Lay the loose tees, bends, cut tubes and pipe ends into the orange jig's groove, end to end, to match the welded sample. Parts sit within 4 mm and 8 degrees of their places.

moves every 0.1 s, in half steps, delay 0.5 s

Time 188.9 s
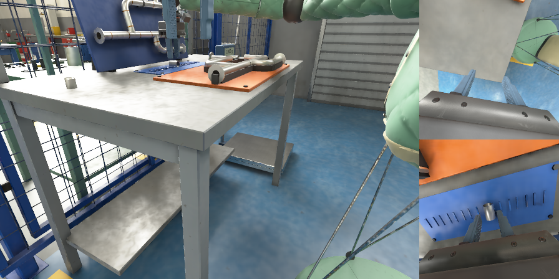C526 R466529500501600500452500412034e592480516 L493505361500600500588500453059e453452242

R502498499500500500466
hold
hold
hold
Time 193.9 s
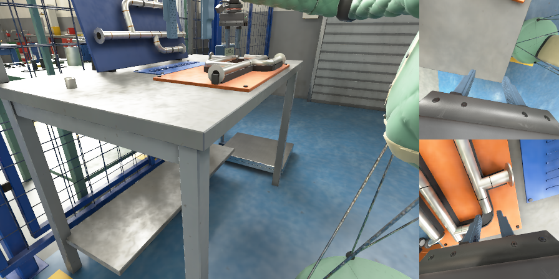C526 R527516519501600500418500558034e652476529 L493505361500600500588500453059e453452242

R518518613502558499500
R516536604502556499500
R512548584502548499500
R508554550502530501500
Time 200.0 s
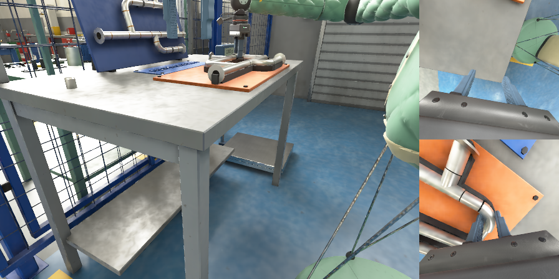C526 R535529522501600500470500595026e660480528 L493505361500600500588500453059e453452242

hold
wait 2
R501492496
R501470498
R499444496
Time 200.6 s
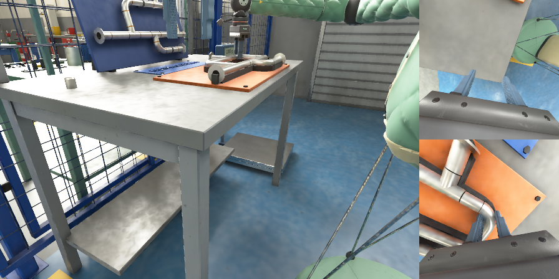C526 R534529522500600500470500595029e660480528 L493505361500600500588500453059e453452242

R485418486501502502500e474474503
R471408471499504504510e460470505
R449424452498506509500e449478504
R430446437498508513500e437490504
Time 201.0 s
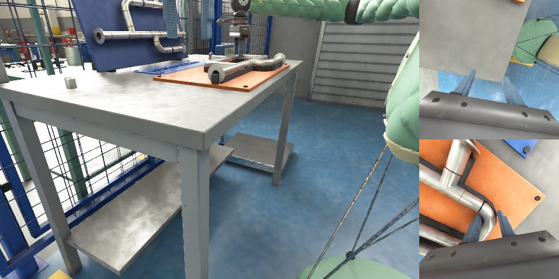C526 R535528522501600500470500595036e660480528 L493505361500600500588500453059e453452242

R418468426496508516500
R417484422497510518500
R417494422497510518500
R417496424497510518500
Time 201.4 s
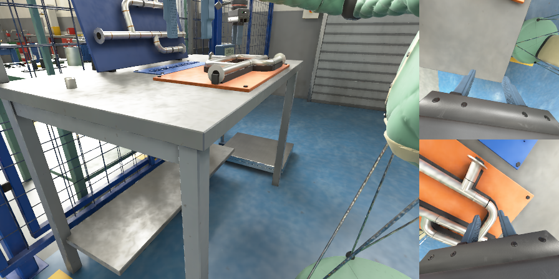C526 R530513518498600500472500596046e657475528 L493505361500600500588500453059e453452242

R417496422497510518500e424508495
R417498422497510518500e425508493
R417498422497510520500e424512491
R417498422497510520500
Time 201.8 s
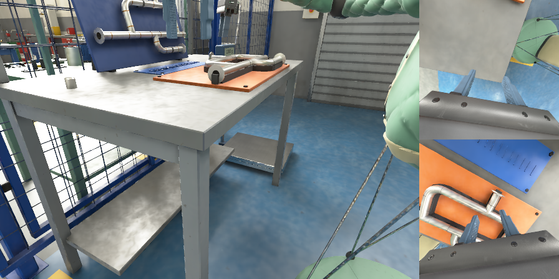C526 R511508501485599498479499598046e641474528 L493505361500600500588500453059e453452242

R417498424499510519500
R417498422499510519500
R417498424499510517500
R417498422499512519500e414508475
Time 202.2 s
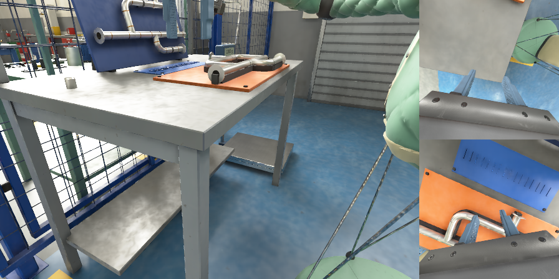C526 R496507486475597497486500599046e630475527 L493505361500600500588500453059e453452242

R417496424499512519500e412508471
R420496425501510518500
R418498426501510518500
R418498426501510518500
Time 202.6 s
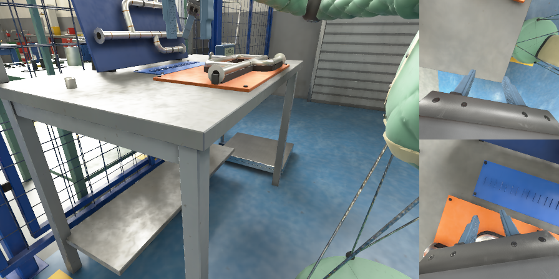C526 R478508469462593498493500600046e614477524 L493505361500600500588500453059e453452242

R420498425501510518500
R420498425501510518500
R421498427503510518500e415508450
R420498425503510518500
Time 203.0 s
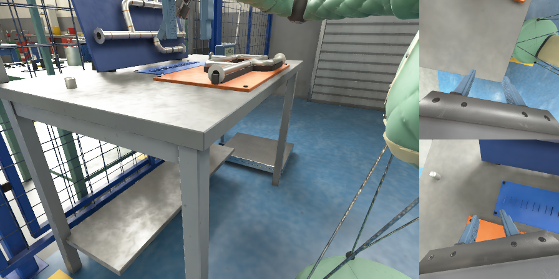C526 R459508451450587502502500600046e592479516 L493505361500600500588500453059e453452242

R420496425503510518500
R421500429503510518500
R421506427503510518500
R423516429503510518500
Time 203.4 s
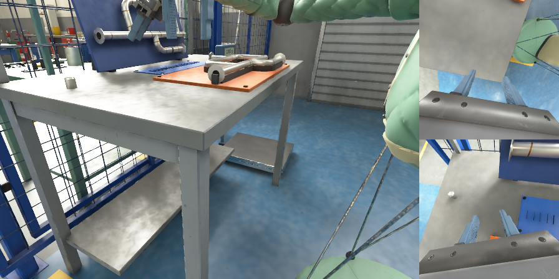C526 R441508435440580506510500600046e574481506 L493505361500600500588500453059e453452243

R429532435504508515500e432528432
R438548443504508513500e439530434
R460556462e458540450
R482554480501502504500e478544469
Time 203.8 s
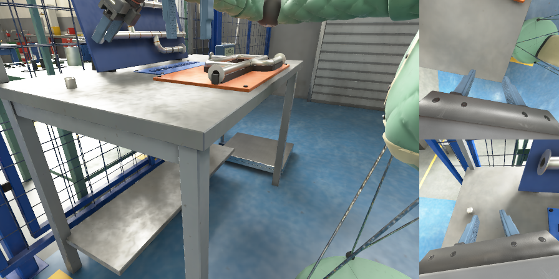C526 R424509418431572512517500599046e557483493 L493505361500600500588500453059e453452243

R497532497e492526486
R502512501
hold
hold
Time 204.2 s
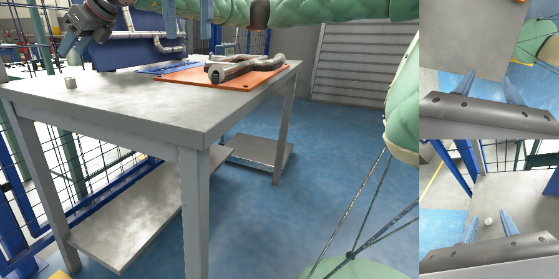C526 R412517407426566517522500598046e548487482 L493505361500600500588500453059e453451243

hold
hold
R503496503
R506496505
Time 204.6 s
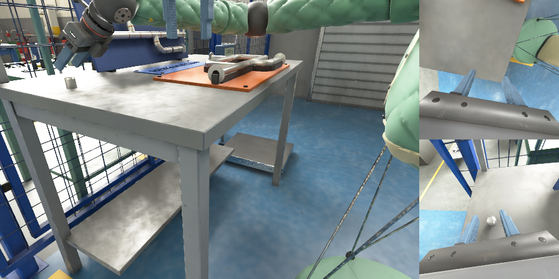C526 R410523405426565517522499597046e546492479 L493505361500600500588500453059e452451243

hold
hold
hold
R502512499
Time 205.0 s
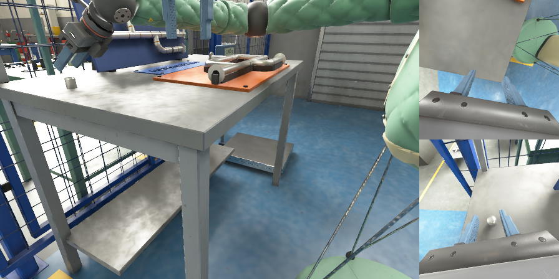C526 R410523405426565517522499597046e546492479 L493505361500600500588500453059e453451243

R504530499
R504542499
R502542501
R502534501
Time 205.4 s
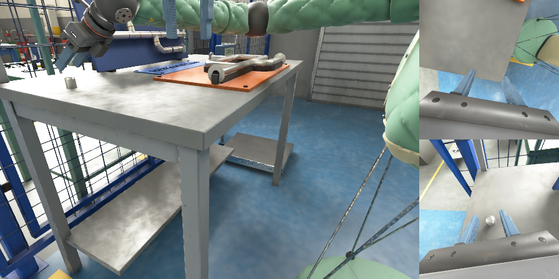C526 R411523406426565517522499597046e546492480 L493505361500600500588500453059e453451243

R504520499
R504504499
hold
hold
